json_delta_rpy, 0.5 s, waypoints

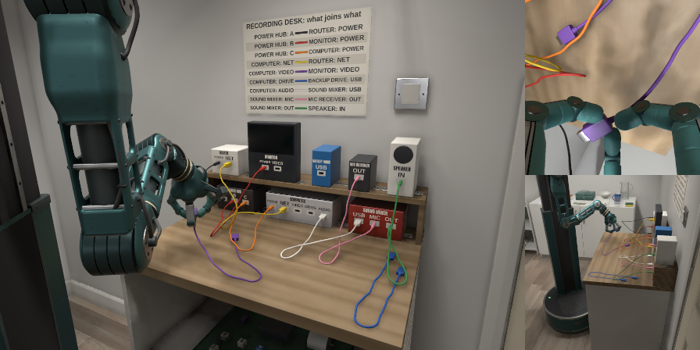R 142 370 89, -2 34 -94, -84 -51 -17, 17, tips 0 -20 137, 10 6 131, -17 10 137. Base. Camera 261 -478 430, 8 96 -26, 100 -8 -2

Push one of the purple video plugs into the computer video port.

{"arm": {"position": {"x": 86.5, "y": -52.7, "z": 19.3}, "rotation": {"roll": -1.1, "pitch": 0.0, "yaw": -14.5}, "grip": 0.02, "thumb": {"thumb_x": 0.0, "thumb_y": 7.9, "thumb_z": -5.1}, "index": {"index_x": -0.1, "index_y": 0.1, "index_z": 0.1}, "middle": {"middle_x": 10.5, "middle_y": -6.0, "middle_z": -6.8}}}
